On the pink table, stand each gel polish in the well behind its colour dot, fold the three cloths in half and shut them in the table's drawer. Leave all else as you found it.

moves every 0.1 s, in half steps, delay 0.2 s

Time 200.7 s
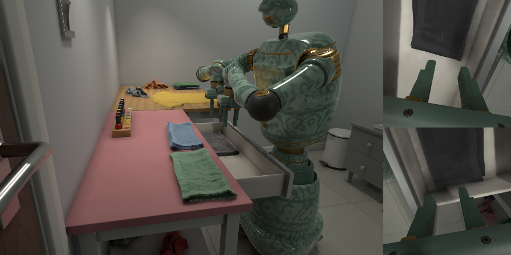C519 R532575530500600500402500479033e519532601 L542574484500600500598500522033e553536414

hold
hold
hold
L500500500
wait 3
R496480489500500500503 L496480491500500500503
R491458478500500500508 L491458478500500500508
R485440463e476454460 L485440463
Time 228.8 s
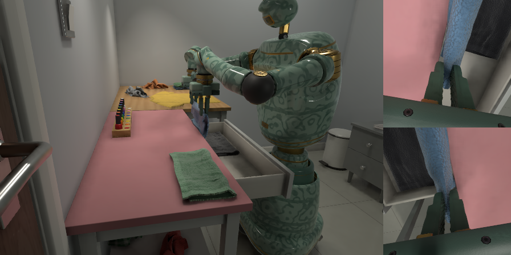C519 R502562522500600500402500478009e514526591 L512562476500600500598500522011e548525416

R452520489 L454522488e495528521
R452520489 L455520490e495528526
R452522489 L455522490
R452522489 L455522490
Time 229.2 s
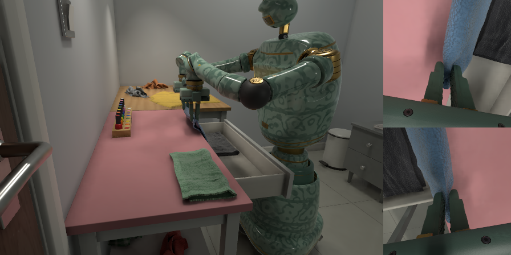C519 R492567520501600500402501478009e514530586 L501567473501600500598499522011e547530421

R453522491 L455520490
R452518489 L454520488
R454516488 L455516490
R462512491e503514471 L465512492
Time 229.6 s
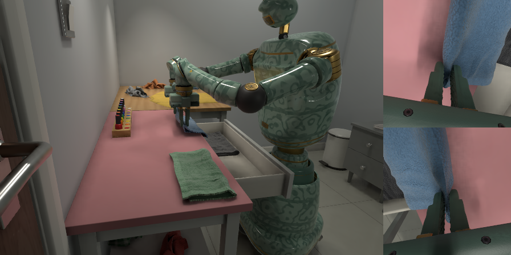C519 R481572517501600500402501478009e515534579 L491571471501600500598499522011e546533427

R474508495499500503500 L476508494
R488504496 L488504498
hold
R500498500 L500498500
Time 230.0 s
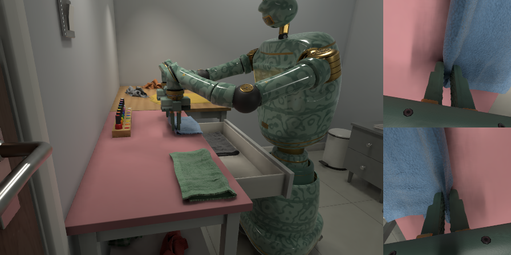C519 R475575516501600500402501478009e515535574 L485574470501600500598499522011e544534431

hold
hold
hold
hold
L502496499
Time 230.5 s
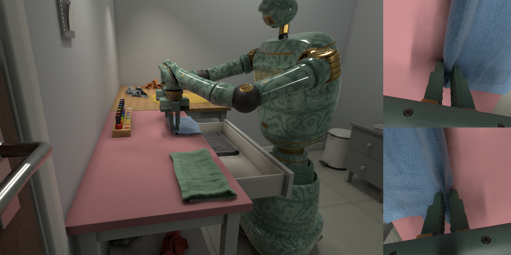C519 R474575516500600500402500478009e515536574 L484574470500600500598500522011e544534431

hold
L503498501
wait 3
R493496498500500500516 L493496498500502500513
R486494497500500500530 L485496495500502500527
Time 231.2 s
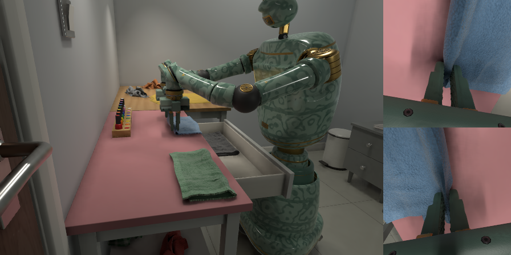C519 R474575516500600500402500478009e515536574 L484574470500600500597500522011e544534431

R476494494 L476496494
R474492493500500500509 L474492493498500501510
R478476494 L476474494
R486458497501500502503 L486458497500498500503
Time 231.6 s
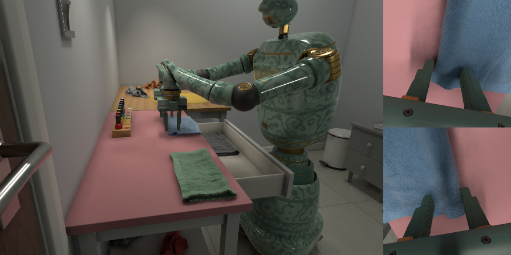C519 R470574515500600500402500478048e514533570 L480573469500600500598500521048e542532435

R500450500 L502450499
R514454503 L512454504
R512472504 L512472502
L504490500
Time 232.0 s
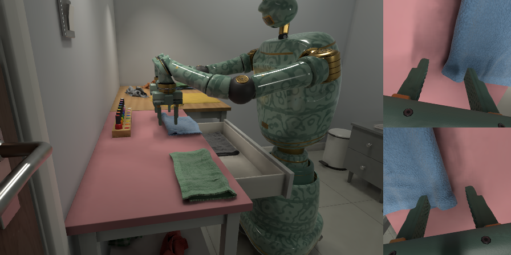C519 R468567514500600500402500478051e513529569 L478566468500600500598500522051e541527435

hold
hold
R506508500 L505508502500500500497
R509518501500500500503 L510518503
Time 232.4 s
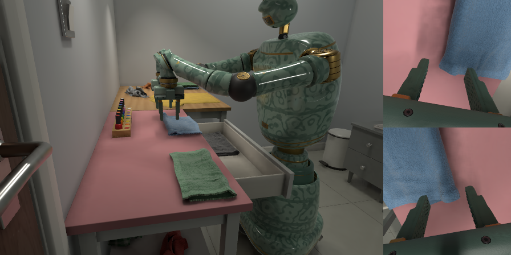C519 R469564515500600500402500478051e512527570 L479563468500600500598500522051e541525434

R512530502 L514530503
R513538501 L515538505500502500497
R511542500 L514542503
R507540502 L511540500e513534499
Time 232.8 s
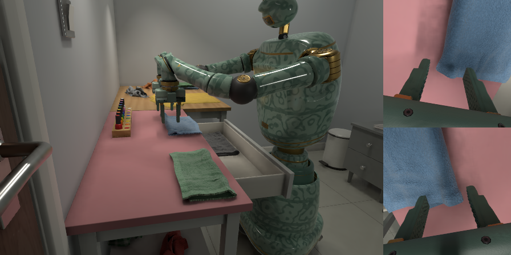C519 R471569515500600500402500478054e514531572 L481568469500600500598500522045e542530433

R504532500 L506532500
R503522501 L503522503
R502510499 L501510502
R502504499 L500502500501500502497
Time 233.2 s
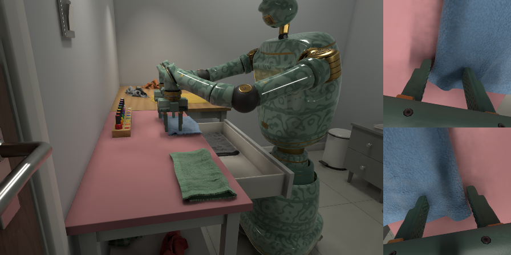C519 R472577515500600500402500478054e515536572 L483576469500600500598500521045e544535433

hold
hold
hold
hold
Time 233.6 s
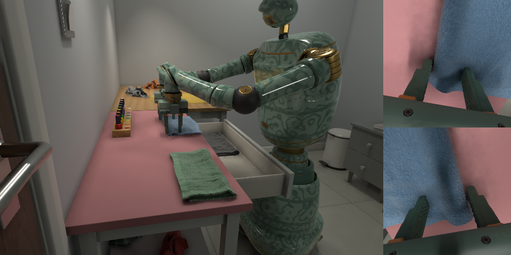C519 R472578515500600501402500478054e515536572 L483576469500600500598500521042e544535433

R500500500498500501497 L500500500500500500497
R497500499 L497500499
R493500498500500500497 L496500500498500501497
R493500498 L496500500
R493500498500500500497 L496500500500500500497
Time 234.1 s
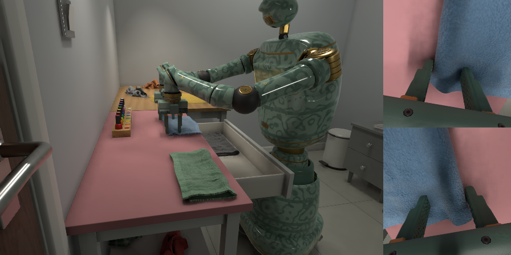C519 R472578515500600500402500478048e515536571 L483576469500600500598500521037e544535433

L495500498
R495502498501500502497 L495500498501500502497
R493502498 L496500500
R493500498498500501497 L496500500500500500497
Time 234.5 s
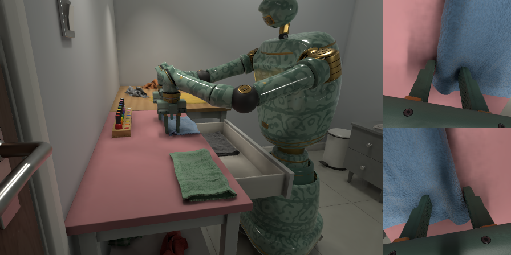C519 R471578514500600500402500478043e515536570 L482576469501600500598499521031e544535434

R494500500 L496500500
R494500500501500502497 L496500500498500501497
R493500498501500502500 L496500500
R493500498500500500497 L495500498501500502497
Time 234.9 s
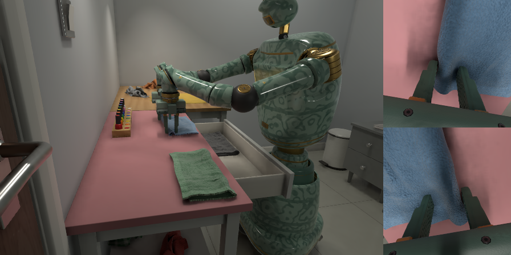C519 R469578514500600500402500478037e515535569 L481576469500600500598500521026e543534435

R493500498
R495500498501500502497 L497502499500500500497
R495500498 L496502500
R494502500498500501497 L495500498500498500497
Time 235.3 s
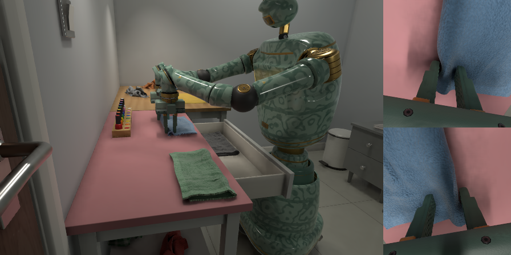C519 R468578514500600500402500478032e515535568 L480576469500600500598500521020e543534435

R494502500
R496500500501502502497 L497500499498500501497
R497500499501500502500
R500502500500500500497 L500500500500500500497
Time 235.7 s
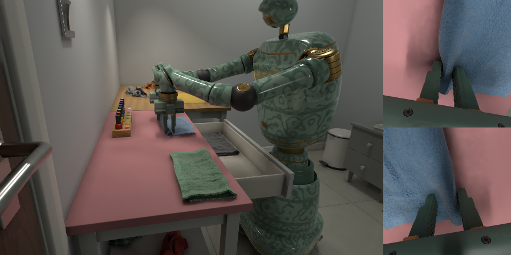C519 R467578514500600500402500478027e515534567 L479576468500600500598500522015e543534436

hold
R500500500500500500497 L500502500500500500497
hold
R500500500501500502497 L500500500501500502497
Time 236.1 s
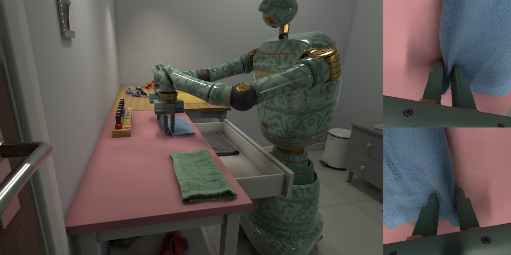C519 R467578514500600500402500478021e515534567 L479576468500600500598500522011e543534436

hold
R500502500500500500497 L500502500500500500500
hold
R500500500500500500497
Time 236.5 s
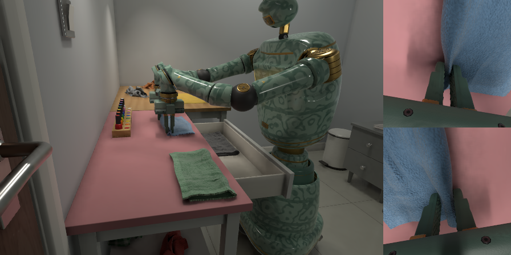C519 R467578514500600500402500478017e515534567 L479576468500600500598500522010e543534436

hold
R500502500500500500497
hold
R500502500498500501497
hold
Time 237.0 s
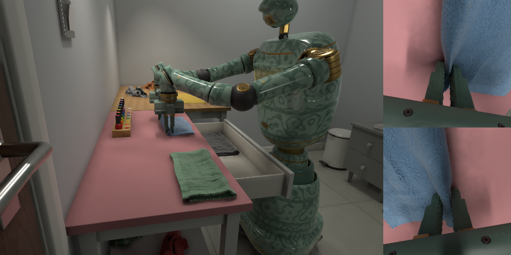C519 R467578514500600500402500478014e515534567 L479576468500600500598500522010e543534436

R500502500500500500497
hold
hold
R507492502 L505492502
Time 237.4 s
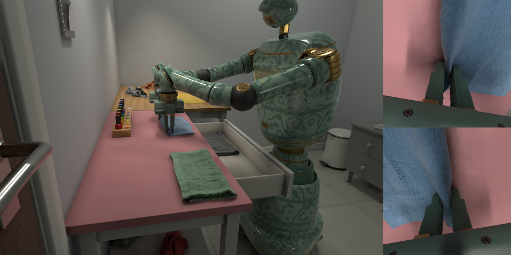C519 R467578514500600500402500478013e515534567 L479576468500600500598500522010e543534436

R514480503 L514482503
R524470506501500502497 L524470506
R531462507 L531462507
R536462509e498492527 L532462509
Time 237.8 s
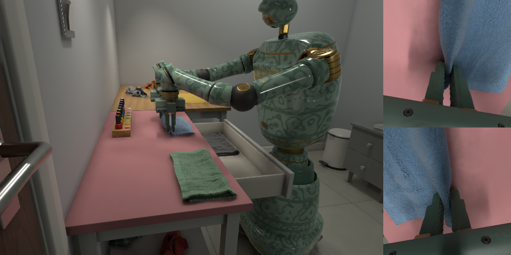C519 R469574514500600500402500478010e514533570 L482573469500600500598500522010e543533433

R538464509499500498500 L533464508
R540466510 L535466508
R540466510 L538466509
R540466510 L538466509
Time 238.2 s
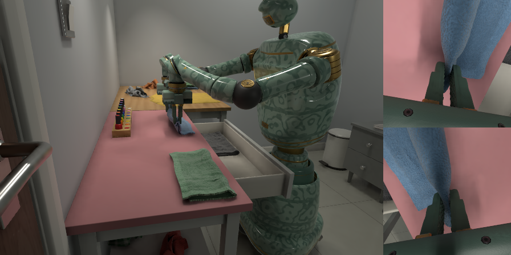C519 R476568516499600500402499478010e514532575 L488566470500600500598501522010e544530429

R540466508 L536466509
R542466509 L538466509
R542466509 L537468507
R542470509501500497500 L538470509
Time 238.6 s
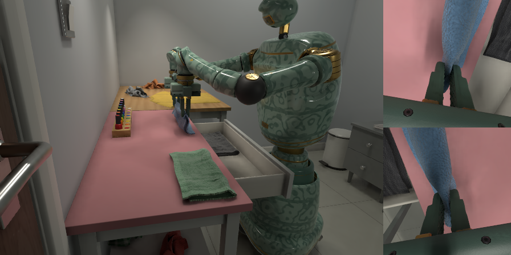C519 R486560518499600500402499478010e513525583 L497558472500600500598500522010e545524422

R545474510 L540474510
R548480511 L545480510e506486483
R548486511 L548486511
R549492511e503494518 L548492511
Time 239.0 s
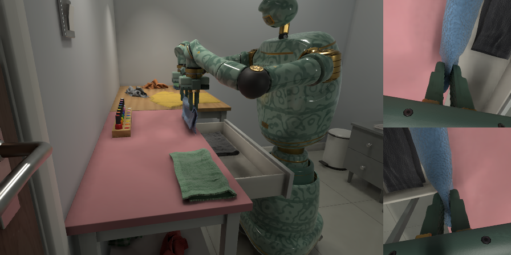C519 R495555520500600500402500478010e512520588 L506553474500600500598500522010e546519418

R550494512e505498517 L548496511
R552498512 L550498512
R549500511 L548498511
R540500508 L537498507
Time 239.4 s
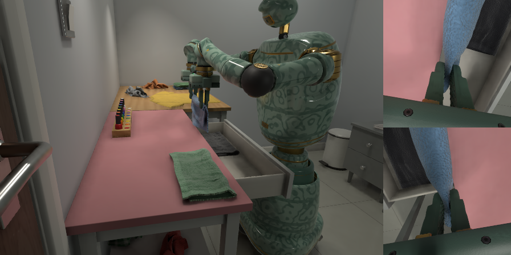C519 R505554522500600500402499478010e513519592 L516552477500600500598500522010e548517415

R526498507 L526498505
R514498503 L514500503
L505500502
hold
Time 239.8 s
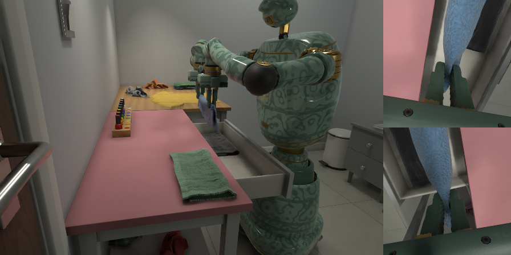C519 R511554524500600500402500478010e514518594 L522552478500600500598500522010e549516413

hold
hold
B500501500
B500507500
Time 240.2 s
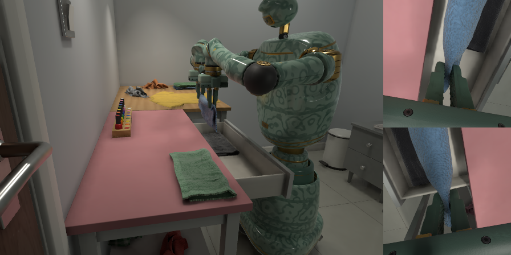C519 R512554523500600500402500478010e514518594 L522552478500600500598500522010e549516413

B500518500
B500530500
B500540500
B500549500
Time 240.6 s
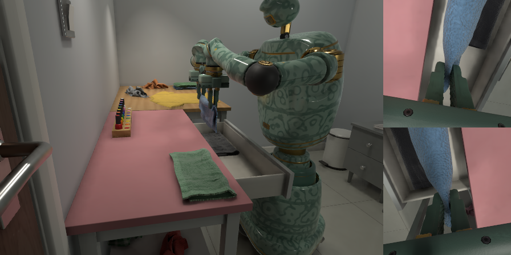C519 R512554519500600499402500478010e514518591 L523552473500600499598500522010e550516410

B500556500
B500560500
R502498499 B500561500
B500560499
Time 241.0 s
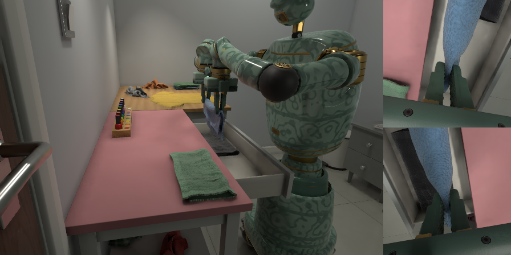C519 R518554494500600500402500478010e520518564 L528552448500600500598500522010e555516384

B500557499
B500551500
B500544500
B500534500
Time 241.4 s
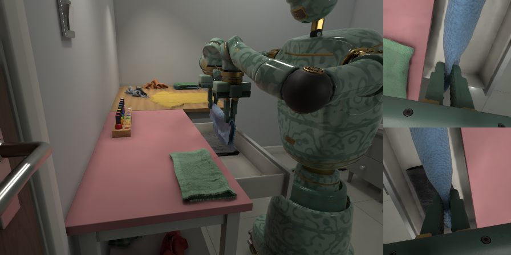C519 R523553470500600500402500478010e525518541 L533552424500600500598500522010e560516360

B500523500
B500510500
hold
hold
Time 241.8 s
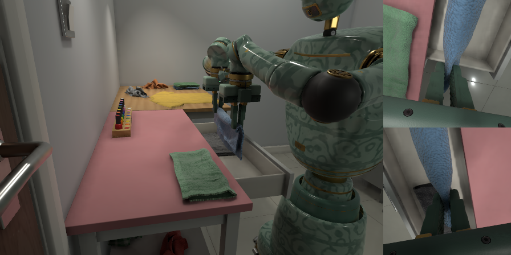C519 R526553459500600500402500478010e528518530 L536552414500600500598500522010e563516350

hold
hold
hold
hold
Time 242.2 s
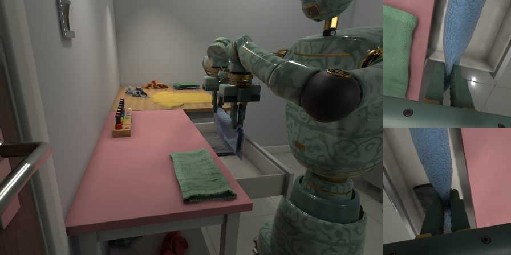C519 R525553460500600500402500478010e528518531 L536552414500600500598500522010e563516350

hold
hold
hold
hold
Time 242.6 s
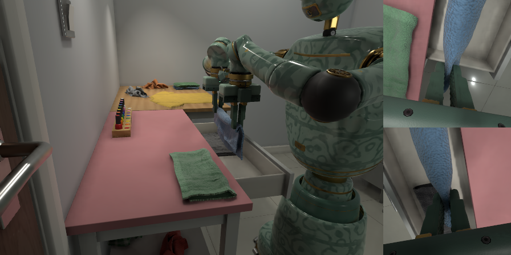C519 R525554460500600500402500478010e528518531 L535552414500600500598500522010e563516350

hold
R489526494 L488528496
R477556490 L478556494
R477574490 L478574494
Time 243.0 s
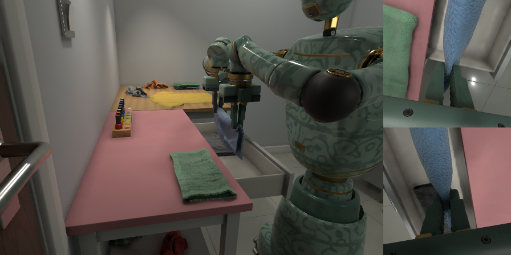C519 R525555460500600500402500478010e528519530 L535554414500600500598500522010e563518350

R483576496e515568494 L486576497e512570508
R493568498e518564497 L494568500e514564509
R500556500e517550500 L500556500e516550507
R510542503e515538505 L509542501e513536501
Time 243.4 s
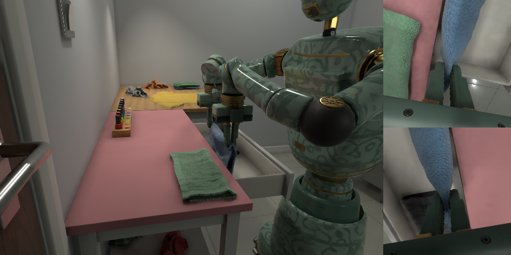C519 R521571458501600500402501478010e531533529 L531570413501600500598499522010e565531352

R519534505 L519534503e513530499
R524530506 L524530506
R524528506 L526528505
R514528503 L521526505
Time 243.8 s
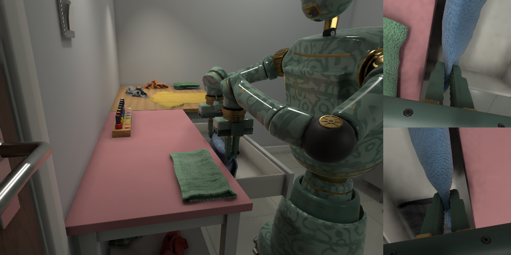C519 R524580459500600500402500478010e534540530 L534579414500600500598500522010e568538352

R507530502 L517524504
R502530499 L519526505
R502530499 L524528506
R514532503 L531530507
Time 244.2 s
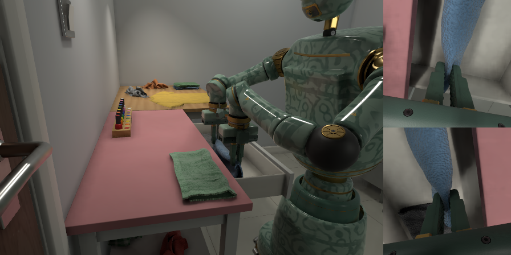C519 R526586459500600500402500478010e536545530 L538585415500600500598500522010e570543352

R526532507 L535534508
R533532508 L536536509
R535532508 L538536509e524534501
R533532508 L535534508
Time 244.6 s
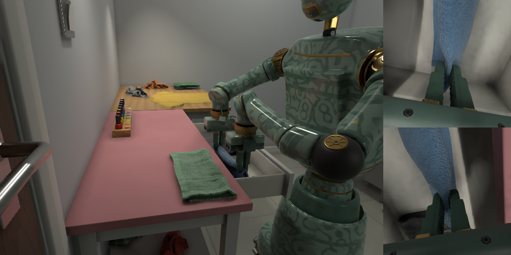C519 R530594460500600500402500478010e540550532 L545592416500600500598500522010e574548351

R531528507e523526508 L531528507
R519516505 L519516505
R507504502 L507504502
hold
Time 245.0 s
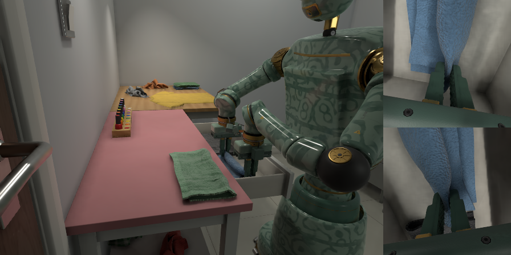C519 R536599462500600500402500478010e544555534 L551598418500600500598500522010e578553352

hold
R510498503500500500514 L507498502500500500515
R519496505500500500527 L514496503500500500528
R529496508 L521496505
R533494508500500500505 L524494506500500500504
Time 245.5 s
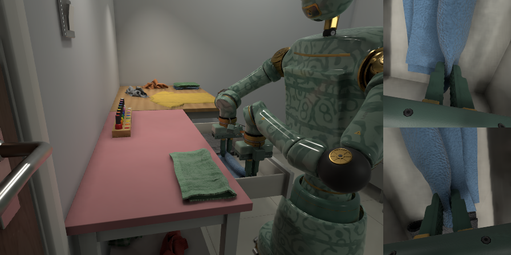C519 R537599462500600500402500478036e544554534 L552598418500600500598500522035e578553351

R528480506 L519478503
R519462503 L512462502
R512446502 L508448503
R509436501 L507438502
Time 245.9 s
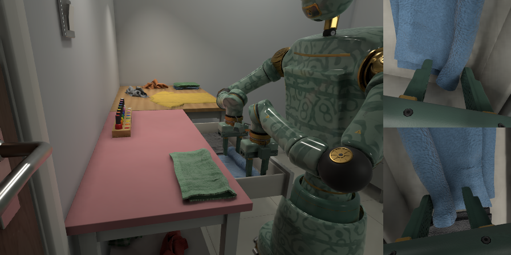C519 R543596463500600499402500478042e542552536 L556595419500600500598500522041e576550350

R503428501e467446492 L500426500e468444495
R496422500e466440490 L496420500e466438496
R488420496e466434490 L491420499e469432497
R485424495e472436490 L488426498e475434497
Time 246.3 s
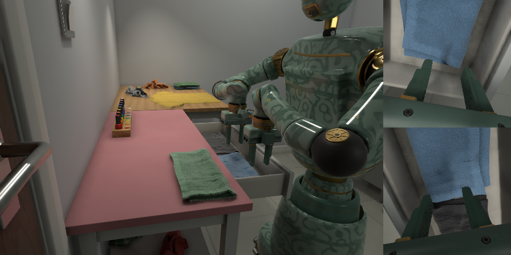C519 R544582464500600499402499478042e535540535 L556581419500600500598500522041e569538349

R490452497 L491452499
hold
hold
R500500500
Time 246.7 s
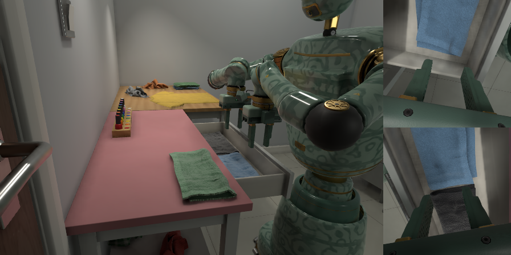C519 R542569463500600500402500478042e531531533 L555568419500600500598500522041e566529349

hold
hold
R492484490 L491482488
R482466477500500500497 L481466475500500500497
R471456460 L471456460
